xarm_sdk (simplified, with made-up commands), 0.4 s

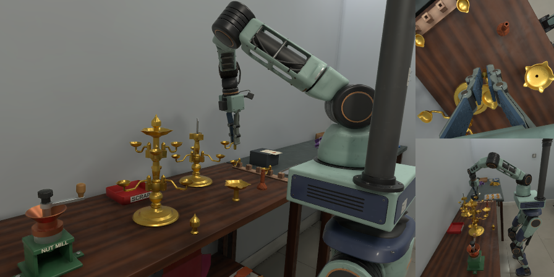R 510 -162 199, -5 -17 -98, -95 33 -1, 11. Base. Camera -216 786 413, 67 -72 -18, -73 -68 3
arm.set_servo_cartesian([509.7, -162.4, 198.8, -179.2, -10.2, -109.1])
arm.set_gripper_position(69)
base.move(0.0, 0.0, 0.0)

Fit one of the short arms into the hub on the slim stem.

arm.set_servo_cartesian([555.7, -77.3, 237.5, -179.1, -9.8, -117.7])
arm.set_gripper_position(0)
